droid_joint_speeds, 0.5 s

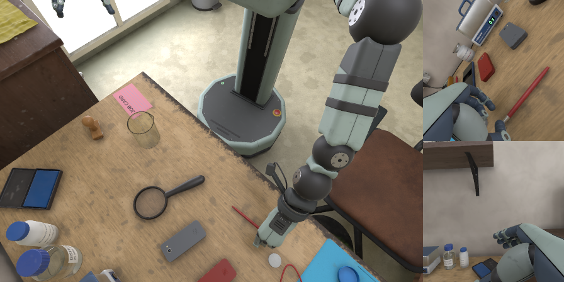R joints 135 70 63 138 40 39 9, 513 -181 315, 58 63 -51, 81 -51 29, 81, tips 13 -10 103, 18 89 104, 3 90 105, -11 90 102. L joints 115 25 -5 73 -10 -5 -29, 627 388 21, 1 7 -100, -100 8 0, 10, tips 14 -23 91, 15 -56 92, 5 -36 63, -8 -34 56. Torso joints 647. Camera 751 316 652, -36 -26 -90, -57 82 0

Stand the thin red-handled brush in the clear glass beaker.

[0.00, 0.00, 0.00, 0.00, 0.00, 0.00, 0.00, 0.00, 0.000, 0.000, 0.000, 0.000, 0.000, 0.000, 0.000, 0.000, 0.000, 0.000, 0.000, 0.000, -0.15, 0.01, 0.03, -0.10, -0.03, 0.03, 0.00, 0.88, 0.000, 0.000, 0.000, 0.000, 0.000, 0.000, 0.000, 0.000, 0.000, 0.000, 0.000, 0.000, 0.000]
